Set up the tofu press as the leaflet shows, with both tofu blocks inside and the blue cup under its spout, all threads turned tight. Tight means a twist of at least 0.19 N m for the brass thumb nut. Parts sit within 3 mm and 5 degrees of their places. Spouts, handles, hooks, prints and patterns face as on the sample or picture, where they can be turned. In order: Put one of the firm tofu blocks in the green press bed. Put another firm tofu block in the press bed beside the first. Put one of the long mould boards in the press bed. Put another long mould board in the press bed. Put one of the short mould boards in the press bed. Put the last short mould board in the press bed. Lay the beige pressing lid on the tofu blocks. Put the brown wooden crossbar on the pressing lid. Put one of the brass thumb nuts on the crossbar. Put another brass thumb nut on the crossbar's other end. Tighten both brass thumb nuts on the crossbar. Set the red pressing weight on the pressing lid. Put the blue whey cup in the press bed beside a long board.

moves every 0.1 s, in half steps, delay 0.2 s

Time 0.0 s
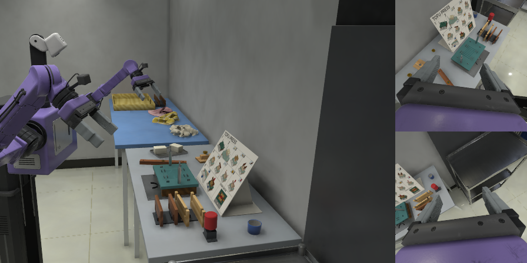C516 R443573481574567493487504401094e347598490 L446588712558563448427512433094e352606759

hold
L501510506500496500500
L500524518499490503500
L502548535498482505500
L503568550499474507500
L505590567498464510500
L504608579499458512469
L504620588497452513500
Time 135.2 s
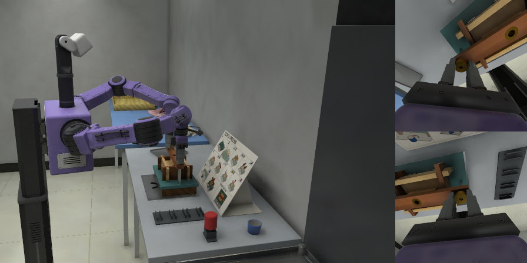C516 R487647632500600500516500401028e461588552 L472647687500600501440500420027e400577726

R501502502500658500500 L501500502500658500500
R501502502500658500500 L500500500500658500500
R503502501500660500500 L500500500500658500500
R501502502500658500500 L500500500500658500500
R500500500500650500500 L500500500500652500500
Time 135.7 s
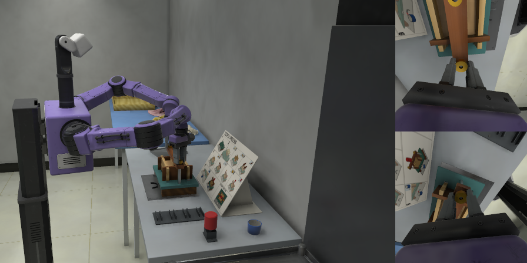C516 R486647632500600500423500437028e462591552 L472647687500600501401500512027e400577727

R500500500500612500500 L500502500500612500500
hold
R500500500 L499502498501530502500
hold
hold
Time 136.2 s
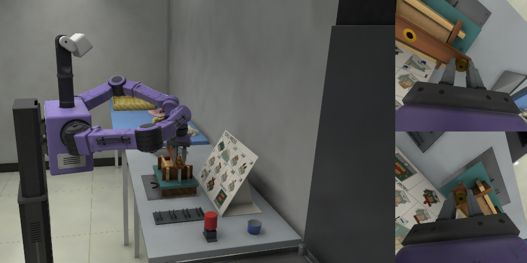C516 R486647632500600500402500518028e462594552 L473647687501600500444500583027e400577727

hold
L500500500
R500500500500494500511
R500500500500458500500e501502502 L500500500500502500500
R500500500500414500500
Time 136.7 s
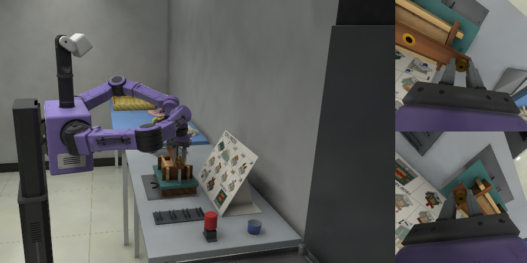C516 R486647632500600500403500522027e462594552 L472647687500600501448500585027e400577727

R500500500500380500500
R500500500500362500500
R500500500500358500500
R500500500500356500500
R500500500500354500500
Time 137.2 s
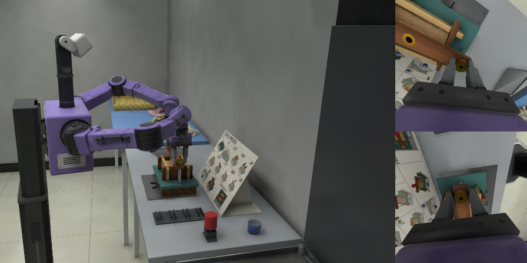C516 R486647632500600500408500461038e462593552 L472647687500600501448500585027e400577727

R500500500500354500500
R500500500500354500500
R500500500500354500500
R500500500500354500500
R500500500500354500500
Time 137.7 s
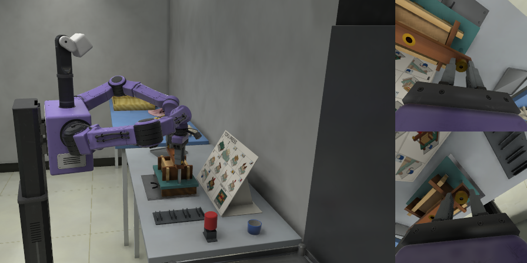C516 R486647632500600500481500402038e461589552 L472647687500600501448500585027e400577727

R500500500500356500500
R500498500500370500477e498492501
R500500500500444500500
R500498500500530500500
R500498500500602500500
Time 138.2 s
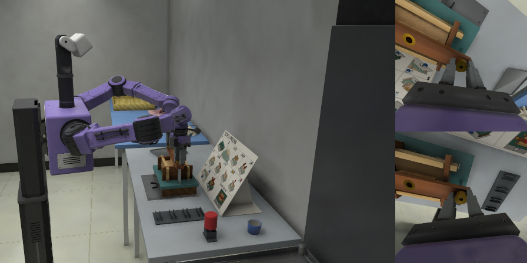C516 R487647632500600500568500426028e461586553 L472647687500600501448500585027e400577727

R500498500500638500500
R500500500500652500500
R498500501500654500500
R498500501500656500500
R498500501500658500500e504520500
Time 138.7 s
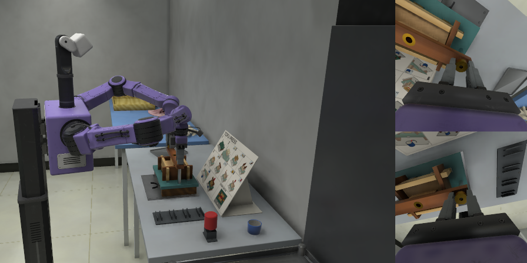C516 R487647632500600500508500400028e461588553 L472647687500600501448500585027e400577727

R501500502500656500500
R501500502500656500500
R501500502500656500500
R501500502500650500500
R501500502500610500500
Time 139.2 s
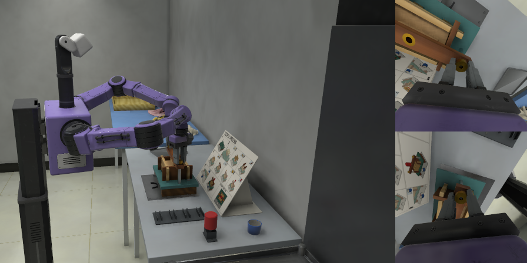C516 R486647632500600500418500443028e462591552 L472647687500600501448500585027e400577727

R502500499500566500500
hold
hold
hold
hold
